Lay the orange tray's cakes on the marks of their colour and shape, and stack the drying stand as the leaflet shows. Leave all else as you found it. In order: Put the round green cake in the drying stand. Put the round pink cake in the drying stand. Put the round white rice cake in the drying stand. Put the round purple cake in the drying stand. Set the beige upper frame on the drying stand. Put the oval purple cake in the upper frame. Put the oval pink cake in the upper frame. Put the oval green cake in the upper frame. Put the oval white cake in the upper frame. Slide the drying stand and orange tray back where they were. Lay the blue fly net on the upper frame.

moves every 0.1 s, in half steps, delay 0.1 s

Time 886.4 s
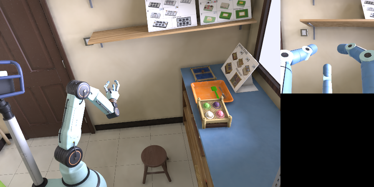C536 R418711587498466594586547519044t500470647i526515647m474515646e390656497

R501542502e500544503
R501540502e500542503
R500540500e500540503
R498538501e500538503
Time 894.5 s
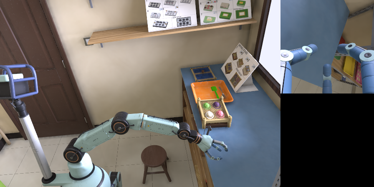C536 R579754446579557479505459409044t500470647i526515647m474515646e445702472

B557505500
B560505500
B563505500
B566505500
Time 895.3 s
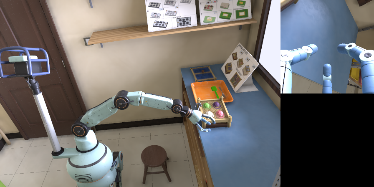C536 R577754501579557479506459409044t500470647i526515647m474515646e443702527

B574506500
B575506500
B574506501
B574506500
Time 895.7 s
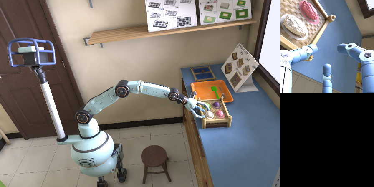C536 R576754534579557479506459409044t500470647i526515647m474515646e442702559

B573506500
B572506500
B569506501
B566505501
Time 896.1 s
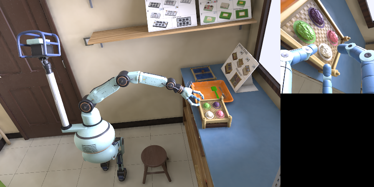C536 R575754566579557479506459409044t500470647i526515647m474515646e441702591

B564505500
B561505500
B557505500
B552504500
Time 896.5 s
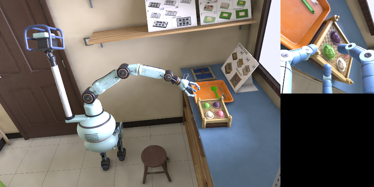C536 R574754594579557479506459409044t500470647i526515647m474515646e440702619

B550504500
B546504501
B541504501
B535503500
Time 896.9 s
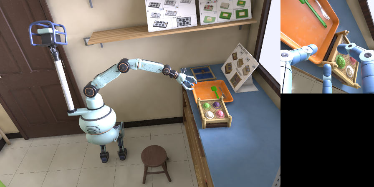C536 R574754616579557479506459409044t500470647i526515647m474515646e439702641

B531502500
B526502500
B520502500
B514501500
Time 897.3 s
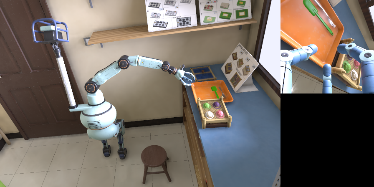C536 R573754630579557479506459409044t500470647i526515647m474515646e439702655

B509501500
B504500500
B501496504
B502490510
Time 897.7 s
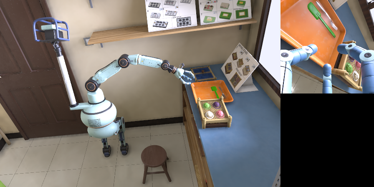C536 R573754634579557479506459409044t500470647i526515647m474515646e438702659

B505484516
B507478522
B509474527
B510470531
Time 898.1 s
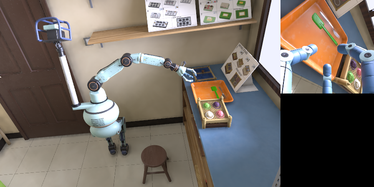C536 R580754645580557483510459409044t500470647i526515647m474515646e445702664

B511467533
B512465535
B511465535
B511466535
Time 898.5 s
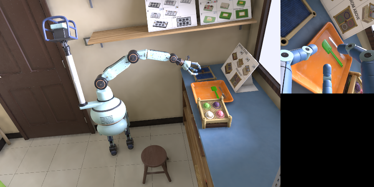C536 R596754671581557491519459411044t500470647i526515647m474515646e459702677

B510469532
B509472528
B508477524
B506482519
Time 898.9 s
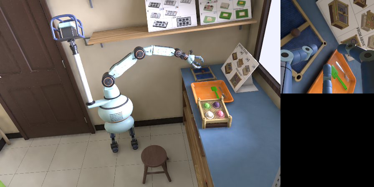C536 R608754699582557499527459413044t500470647i526515647m474515646e471702691

B504487514
B502493507
hold
hold
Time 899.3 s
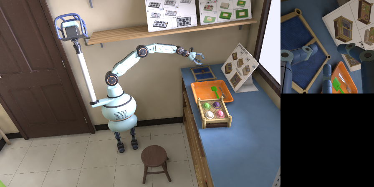C536 R613754712582557502531459414044t500470647i526515647m474515646e476702698

hold
hold
hold
hold
